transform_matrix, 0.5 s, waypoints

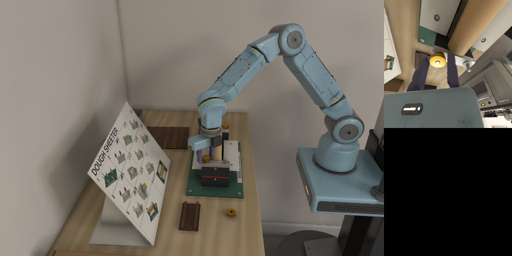R 547 179 128, -1 -1 -100, -81 -58 1, 38. Base. Camera 521 1126 783, 8 -86 -50, -100 -9 -1
matrix: 0.581 -0.814 -0.005 0.547 -0.814 -0.581 -0.012 0.179 0.007 0.011 -1.000 0.128; gripper: 0.038
base: 0.000 0.000 0.000

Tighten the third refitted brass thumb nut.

matrix: 0.934 -0.356 -0.001 0.558 -0.356 -0.934 -0.010 0.176 0.002 0.010 -1.000 0.128; gripper: 0.019
